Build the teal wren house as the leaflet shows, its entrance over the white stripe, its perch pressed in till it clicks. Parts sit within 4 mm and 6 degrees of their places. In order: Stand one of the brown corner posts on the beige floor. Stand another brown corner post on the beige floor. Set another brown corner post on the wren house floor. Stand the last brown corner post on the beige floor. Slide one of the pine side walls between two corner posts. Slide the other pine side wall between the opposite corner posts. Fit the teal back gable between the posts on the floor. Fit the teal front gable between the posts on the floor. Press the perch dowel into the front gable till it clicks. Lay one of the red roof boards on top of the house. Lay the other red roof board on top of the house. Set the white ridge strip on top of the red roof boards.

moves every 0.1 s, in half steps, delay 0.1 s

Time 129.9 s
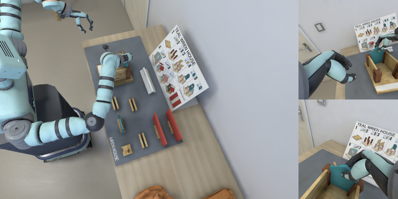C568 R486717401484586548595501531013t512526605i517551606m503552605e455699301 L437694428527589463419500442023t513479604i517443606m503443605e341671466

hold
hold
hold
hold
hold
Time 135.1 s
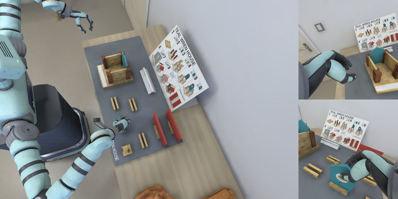C568 R484723310484587547595500532021t513523604i517556605m503556605e421692224 L437694427527589463419500442023t513479604i517443606m503443605e341671466

Rt500504500i500495500m500495500
Rt500504500i500495500m500495500
Rt500504500i500495500m500495500
Rt500504500i500494500m500495500
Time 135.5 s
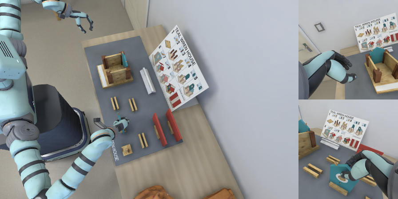C568 R484723310484587547595500532010t513528604i517550605m503550605e421692224 L437694427527589463419500442023t513479604i517443606m503443605e341671466

Rt500499500i500494500m500497500
Rt500504499i500498499m500499499
Rt501509497i500496498m500499499
Rt501514496i500495497m500498499
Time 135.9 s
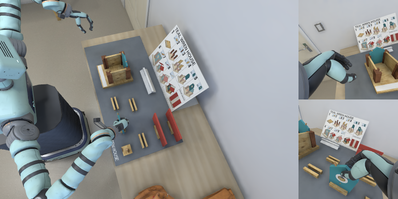C568 R484723310484587548595499532007t513527605i518546606m503547605e421692224 L437694427527589463419500442023t513479604i517443606m503443605e341671466

Rt501512496
Ri499492497m501496498
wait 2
R497476499
R496454501
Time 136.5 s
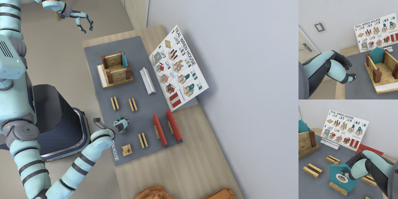C568 R484723310484587547595500532005t513530604i517547605m504548605e421692224 L437694427527589463419500442023t513479604i517443606m503443605e341671466

R496438506
R494422513498500501500
R493408520497500503500
R491400527498500505500
